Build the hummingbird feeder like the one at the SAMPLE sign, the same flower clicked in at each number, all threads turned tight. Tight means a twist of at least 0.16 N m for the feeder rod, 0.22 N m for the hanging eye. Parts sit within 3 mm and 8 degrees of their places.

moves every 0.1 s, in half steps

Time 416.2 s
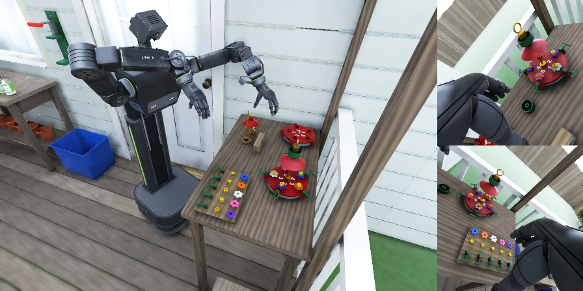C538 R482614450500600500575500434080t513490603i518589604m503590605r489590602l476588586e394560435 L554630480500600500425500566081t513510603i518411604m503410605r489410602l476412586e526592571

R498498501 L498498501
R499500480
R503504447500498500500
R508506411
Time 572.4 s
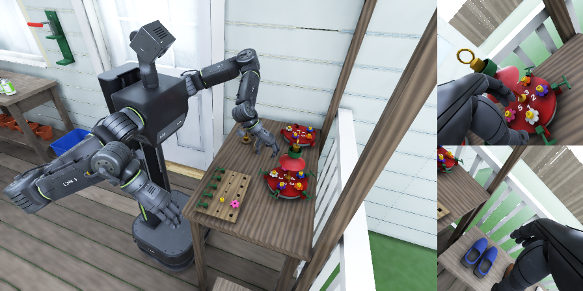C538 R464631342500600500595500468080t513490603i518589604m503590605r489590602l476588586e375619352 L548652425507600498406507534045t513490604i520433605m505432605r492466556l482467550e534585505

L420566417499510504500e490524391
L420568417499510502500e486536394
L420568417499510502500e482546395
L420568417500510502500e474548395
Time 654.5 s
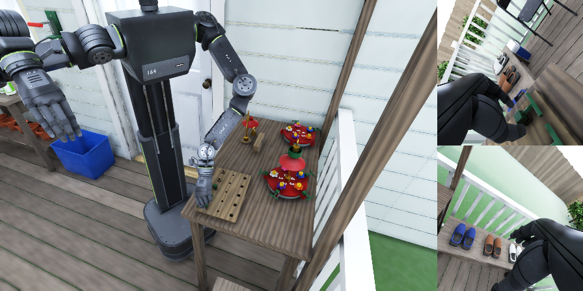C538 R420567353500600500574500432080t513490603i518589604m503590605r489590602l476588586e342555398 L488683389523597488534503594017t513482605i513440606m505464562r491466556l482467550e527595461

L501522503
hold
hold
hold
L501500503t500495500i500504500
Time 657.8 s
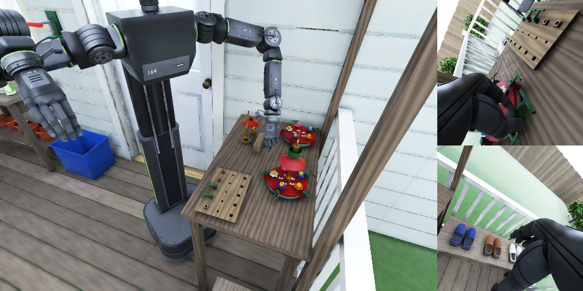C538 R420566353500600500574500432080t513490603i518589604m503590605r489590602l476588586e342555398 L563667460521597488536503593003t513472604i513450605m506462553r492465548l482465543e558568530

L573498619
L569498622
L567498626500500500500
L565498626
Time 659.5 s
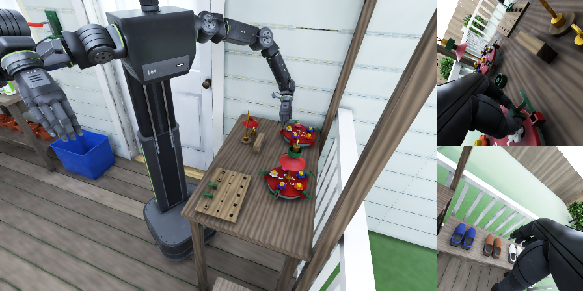C538 R420566353500600500574500432080t513490603i518589604m503590605r489590602l476588586e342555398 L592672516520597489537503593003t513472604i513450605m506462553r492465548l482465543e552570544

L498506504499500502500
L497518505500500509500
L497524505499500511500
L497524505
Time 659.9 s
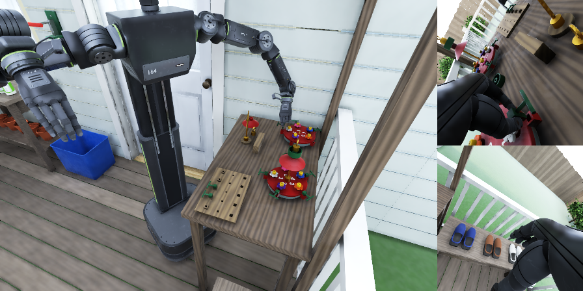C538 R420566353500600500574500432080t513490603i518589604m503590605r489590602l476588586e342555398 L592675517516598488537505593003t513472604i513450605m506462553r492465548l482465543e552574541

L498518504
hold
hold
hold
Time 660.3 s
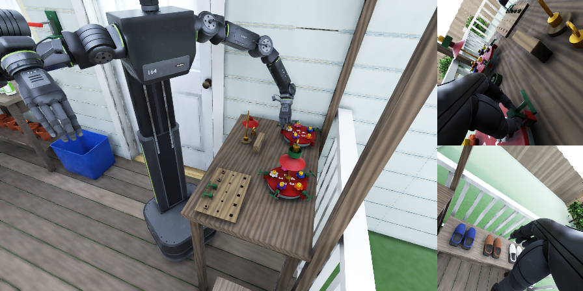C538 R420567353500600500574500432080t513490603i518589604m503590605r489590602l476588586e342555398 L592677517515598488537506593003t513472604i513450605m506462553r492465548l482465543e551577540

hold
hold
L500512500
L499522502
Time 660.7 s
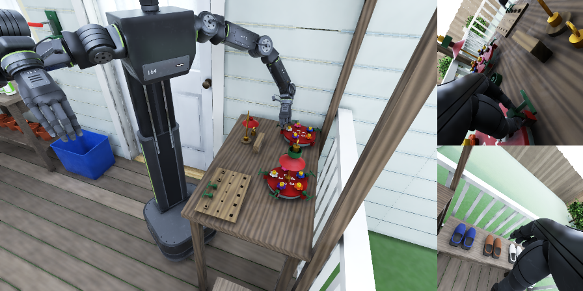C538 R420566353500600500574500432080t513490603i518589604m503590605r489590602l476588586e342555398 L592677517515598488537506593003t513471604i513449605m506462553r492465548l482465543e551577539

L497522501
hold
hold
hold
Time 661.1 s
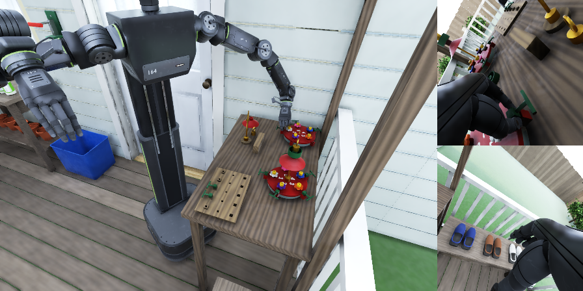C538 R420567353500600500574501432080t513490603i518589604m503590605r489590602l476588586e342555398 L592680517515598488537506593003t512471604i513449605m506462553r492465548l482465543e551581537

hold
Lt501496499i501505499
Lt501500500i500501500
Lt500501500i500499500
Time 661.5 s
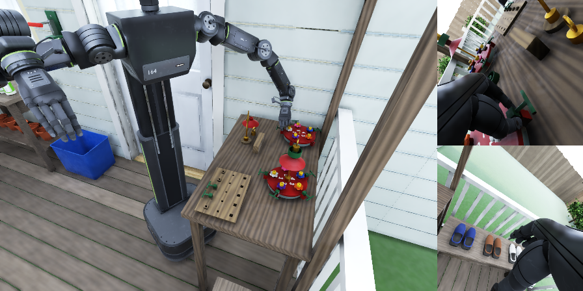C538 R420567353500600500574500432080t513490603i518589604m503590605r489590602l476588586e342555398 L592680517515598488537506593004t512472604i513448605m506462553r492465548l482465543e551581538

Lt500502500i500499500
Lt500502500i500498500
Lt500503500i500498500
Lt500507500i500494500m500501504r500501502l500500502
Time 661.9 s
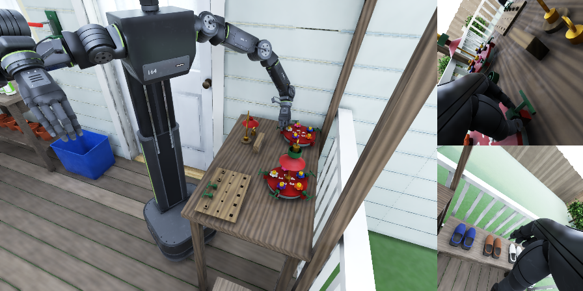C538 R420566353500600500574500432080t513490603i518589604m503590605r489590602l476588586e342555398 L591680517515598488537505593008t512474604i513446605m506462553r492465548l482465543e551581538

Li500495500m500500505r500503503l500501502
Lm500500505r500501505l501502505
L499498502m500500505l500501503
Lm500501504r500500502
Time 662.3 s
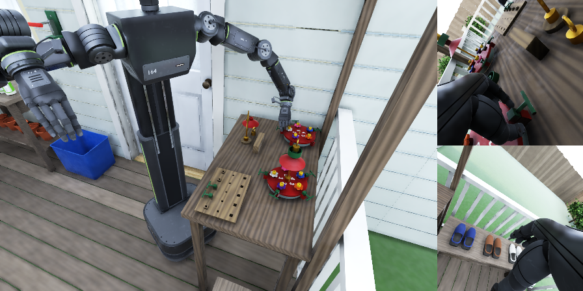C538 R420566353500600500574500432080t513490603i518589604m503590605r489590602l476588586e342555398 L592680517515598488537505593016t512480604i513441605m506463559r492466552l482467547e551581538

Lt501501501m500501503r500500502l500500501
L496482495
L492456485501500503500r500500502l500500501
L479446458m499500501l500500501
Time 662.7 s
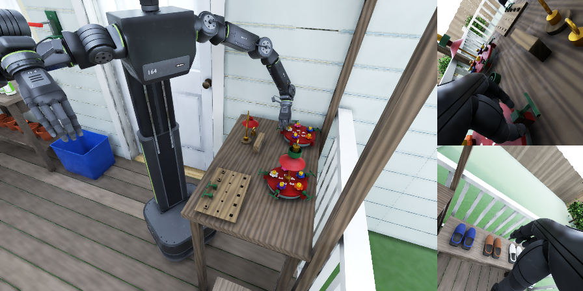C538 R420566353500600500574500432080t513490603i518589604m503590605r489590602l476588586e342555398 L591677516515598488537505593016t513481605i513441605m506464562r492466554l482467548e552577540

L464462422501500503500l500500501
L449482394501500503500l501500502
L445494381500500504500
L441496379500500504500
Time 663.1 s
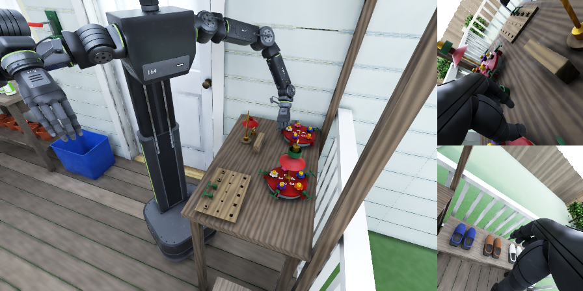C538 R420566353500600500574500432080t513490603i518589604m503590605r489590602l476588586e342555398 L584673499513599490536505593016t513481605i513441605m505464562r492467555l482467550e553569542

L439500380500500504500
L438500382502498505500
L435500382
L432500385500500504500
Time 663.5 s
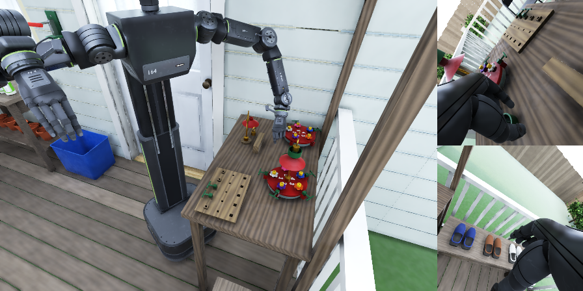C538 R420566353500600500574500432080t513490603i518589604m503590605r489590602l476588586e342555398 L573673478510599491536505593016t513481605i513441605m505464562r492467555l482467550e555570537

L428502388500500504500
L424502390503500504500
L422502391503500504500
L420500395501500503500
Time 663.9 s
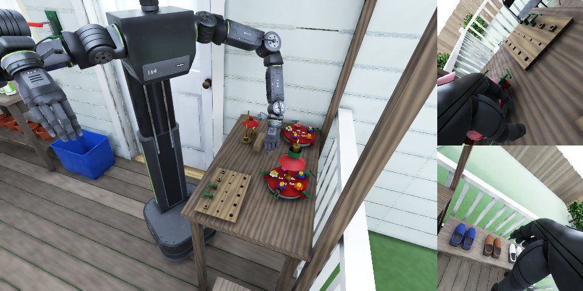C538 R420566353500600500574500432080t513490603i518589604m503590605r489590602l476588586e342555398 L559674457508599492535504593016t513481605i513441605m505464562r492467555l482467550e558572525

L416500397500500504500
L412502402502500505500
L407502406
L402502410503500504500
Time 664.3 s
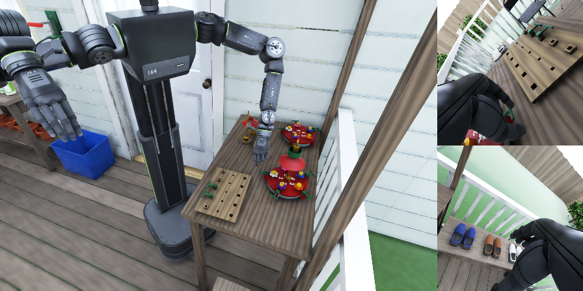C538 R420567353500600500574500432080t513490603i518589604m503590605r489590602l476588586e342555398 L544675439505600494535504594016t513481605i513441605m505464562r492467555l482467550e559574508

L399502413
L395502416500500504500
L395502420500498504500
L393502424502498505500
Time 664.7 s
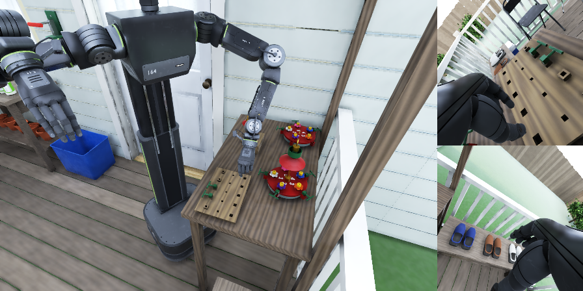C538 R420567353500600500574500432080t513490603i518589604m503590605r489590602l476588586e342555398 L525675423503600495535504594016t513481605i513441605m505464562r492467555l482467550e556577491

L392504425
L391504425503500504500
L390506426
L398504435500500504500
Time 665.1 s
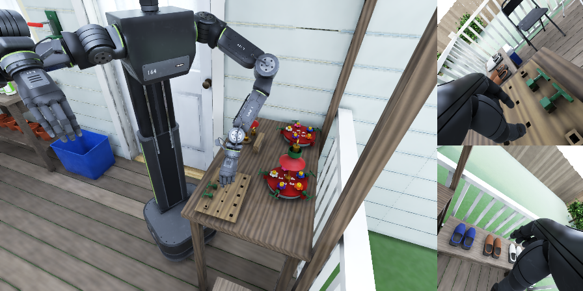C538 R420567353500600500574500432080t513490603i518589604m503590605r489590602l476588586e342555398 L505676409501600497534503594016t513481605i513441605m505464562r492467555l482467550e547581474

L414504448
L442502465
L468500483499500502500
hold
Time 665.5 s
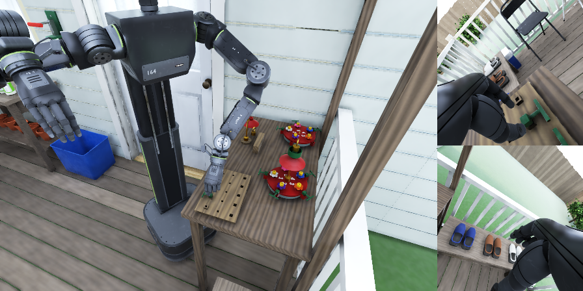C538 R419567353500600500574500432080t513490603i518589604m503590605r489590602l476588586e342555398 L493677401499600497534504594016t513481605i513441605m505464562r492467555l482467550e540584465

hold
hold
hold
L501514503
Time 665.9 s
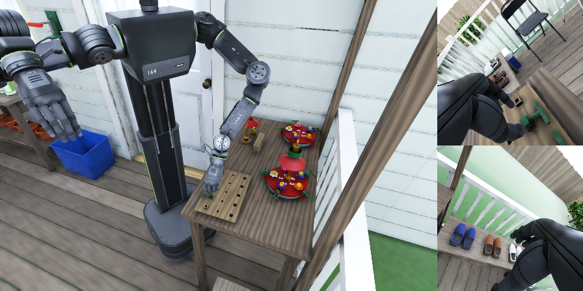C538 R420567353500600500574500432080t513490603i518589604m503590605r489590602l476588586e342555398 L493677401499600496534504594016t513481605i513441605m505464562r492467555l482467550e540584465

L504530502
L503540504
L503536504
L500524504
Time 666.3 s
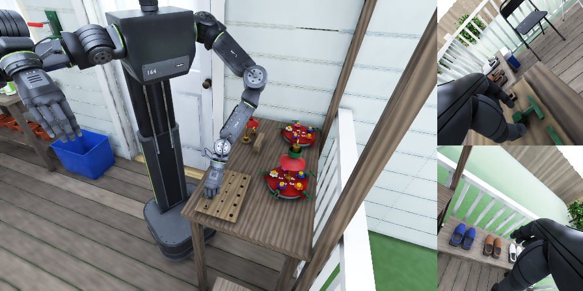C538 R420567353500600500574500432080t513490603i518589604m503590605r489590602l476588586e342555398 L493683401498600497534504594016t513481605i513441605m505464562r492467555l482467550e537589466

L501510503
hold
hold
Lt500496500i500503500
Lt500494500i500505500
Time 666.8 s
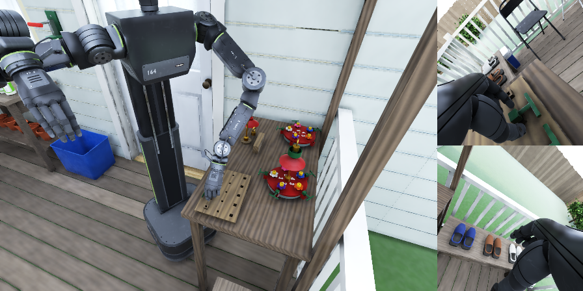C538 R420567353500600500574500432080t513490603i518589604m503590605r489590602l476588586e342555398 L493685401499600496534504594015t513480605i513441605m505464562r492467555l482467550e536590466

Lt500494500i500505500
Lt500494500i500505500
Lt500494500i500505500
Lt500499500i500506500
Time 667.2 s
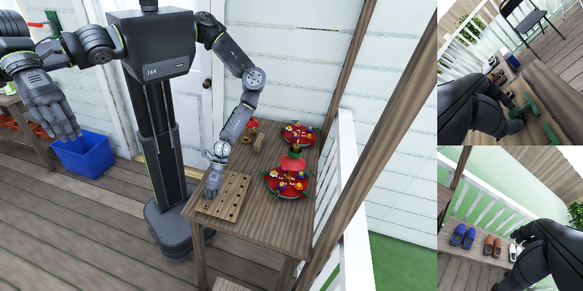C538 R420567353500600500574500432080t513490603i518589604m503590605r489590602l476588586e342555398 L493685401499600496534504594006t513474605i513447606m505464562r492467555l482467550e536590466

Lt500497499i500502499
Lt501492498i501505498m500500499r500500499l500500499
L501494503t501488496i501508497m501500497r500500497l500500498e500490491
L501472503
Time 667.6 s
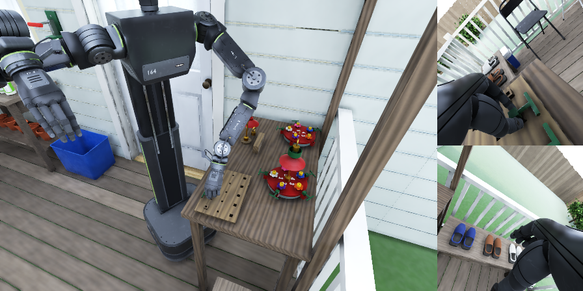C538 R420567353500600500574500432080t513490603i518589604m503590605r489590602l476588586e342555398 L493685401499600496534504594003t513472605i513450605m505464561r492467554l482467549e536590466

L505446507500498500500m500500497l501500498
L531442527503490499500m500500497r500500498l501500498
L562450553507480499500i501509497r500500498
L587468575509470500500m500500497r500500498l500500498
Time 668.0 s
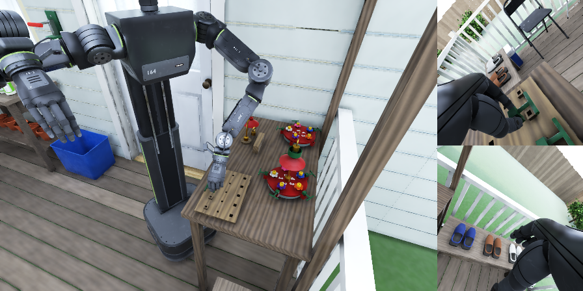C538 R419567353500600500574500432080t513490603i518589604m503590605r489590602l476588586e342555398 L498676405500600498529502596002t513471604i513449605m506464558r492467551l483467547e544582469

L599480586509466500500e560470579
L607488590510466498500m500500497r500500498l500500498
L607490590510466498500
L607492590509464500500
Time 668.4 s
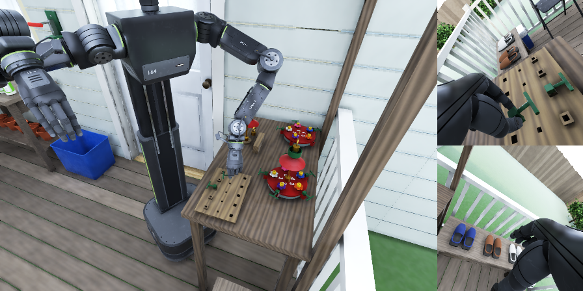C538 R420567353500600500574500432080t513490603i518589604m503590605r489590602l476588586e342555398 L516672420500600503508497600002t513471604i513449605m506463554r492467549l482467545e554577485

L607492590506464501500m500499499r500499499l500499499
L606492591502464501500e527476600
L606492591502464501500e520476601
L606494591500466500500e512476597
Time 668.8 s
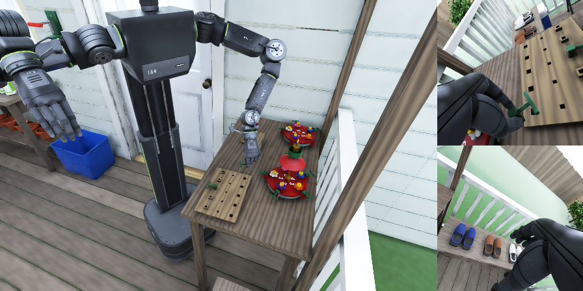C538 R420567353500600500574500432080t513490603i518589604m503590605r489590602l476588586e342555398 L536671436498600505485495599003t513471604i513449605m506463553r492466548l482466544e560573504

L606494591500466500500t500491498m500500499r499499499l500499499
L604494591500466500500
L605492589500464500500
L605492589500464500500
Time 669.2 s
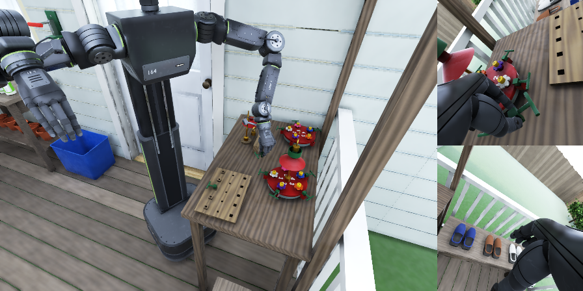C538 R420567353500600500574500432080t513490603i518589604m503590605r489590602l476588586e342555398 L555670452496600504464495593003t512472605i513450605m506463552r491465547l482465543e560569521

L604492591500464500500t501491497r500499499
L606492591496464498500e489480560
L604494591495466497500
L604494591494466495500
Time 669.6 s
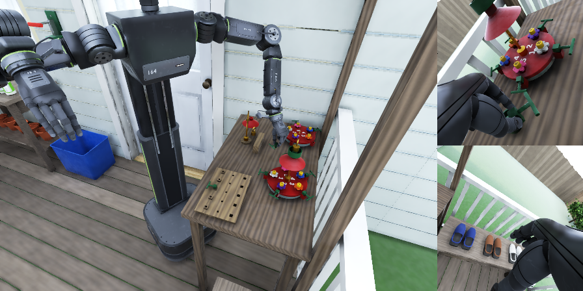C538 R420567353500600500574500432080t513490603i518589604m503590605r489590602l476588586e342555398 L574669468496600502444496583003t512472605i513450605m506463552r491464547l482465543e558565533

L602494590494466495500
L602494590492464494500
L596498584492466494500
L576512567494474495500
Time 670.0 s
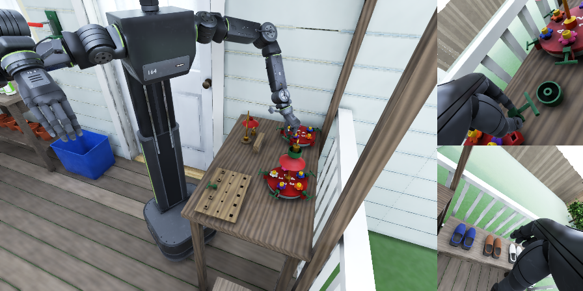C538 R420566353500600500574500432080t513490603i518589604m503590605r489590602l476588586e342555398 L593668484499600497428502569003t512472605i513450605m506463552r491464547l482465543e555565541

L549528544497484496500
L523526521499492497500
hold
L499502502
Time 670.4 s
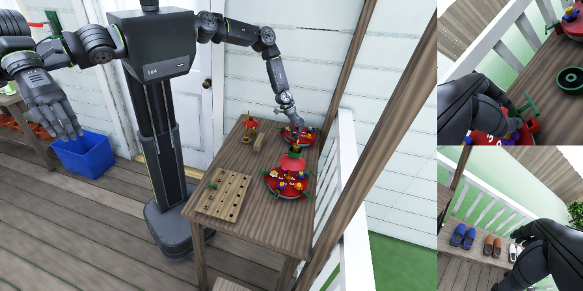C538 R420566353500600500574500432080t513490603i518589604m503590605r489590602l476588586e342555398 L600672489501600495423504564003t512472605i513450605m506463552r491464547l482465543e554569541

hold
hold
hold
hold
L498500499
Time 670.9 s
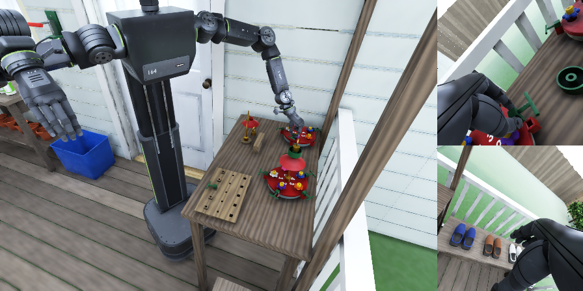C538 R420566353500600500574500432080t513490603i518589604m503590605r489590602l476588586e342555398 L599672489501600495423504564003t512472605i513450605m506463552r491464547l482465543e554569541

L496500498
hold
hold
hold
